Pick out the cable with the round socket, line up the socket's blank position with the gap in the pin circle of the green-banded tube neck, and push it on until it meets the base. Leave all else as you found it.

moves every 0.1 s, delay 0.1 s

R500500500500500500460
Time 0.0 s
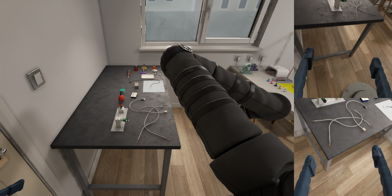C533 R563612374448566554544466583124e521536350 L415620299538559571590493457124e396637190

R500500500507491493460
R500500500519477481460
R500500500529463470460
R500500500535456463460
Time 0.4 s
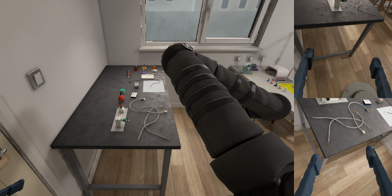C533 R563612374448566554522449583084e523533350 L415620299539559571590493457124e396637190

R500500500537453461460
R500500500538452460460
R500500500539451460460e517470492
R500500500539451460479e518471491
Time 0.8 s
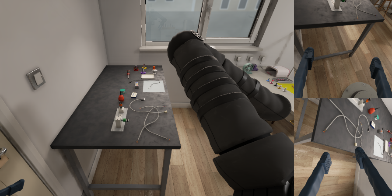C533 R563612374448566554458425551044e527525348 L415620299539559571590493457124e396637190

R500500500539451460500e518472491
R500500500539451459500e517475491
R500500500538451459500e516476490
R500500500538451459500
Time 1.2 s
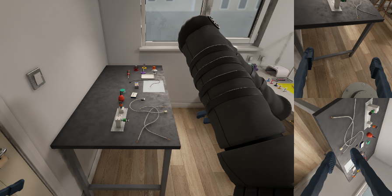C533 R563612374448566555418445487034e533516345 L415620299539559571590493457124e396637190

R500499500538451459500
R500500500539451460500
R499502503532459466500
R497504508520472476500
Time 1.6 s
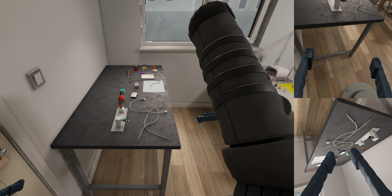C533 R563612374448566554426497433034e538510342 L415620299539559571590493457124e396637190

R493510517510482484500
R487516528504487487500
R482523540502488485500
R478529549501487483500
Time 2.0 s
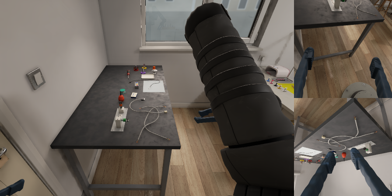C533 R560616381450570551441515421034e531515344 L415620299538559571590493457124e396637190

R475532554501486482500e447544507
R474534557501485481500e450547505
R474535558501485481500e455549503
R474534559501485480500e459551501
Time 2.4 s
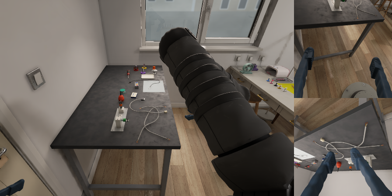C533 R553626398457579543459525412034e516529346 L415620299538559571590493457124e396637190

R474534559501485480500e465552500
R474534559502485480500e471552500
R474534559502485480500e478551500
R474534559502485480500
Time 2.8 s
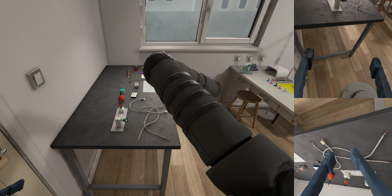C533 R545637417467587537481532407034e507544347 L415620299538559571590493457124e396637190

R474534560502485480500
R475534560502485480500
R476533557502485481500
R478530553502486483500
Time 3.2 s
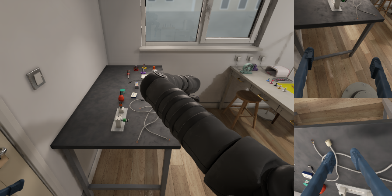C533 R537647435480592533504534406034e507561348 L415620299538559571590493457124e396637190

R481524544502489485500
R486518533503492489500
R491511521502495493500
hold
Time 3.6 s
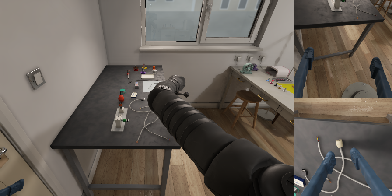C533 R532654447489594532518533408034e513571350 L415620299538559571590493457124e396637190

hold
R500501502
R501501501501500500500
hold
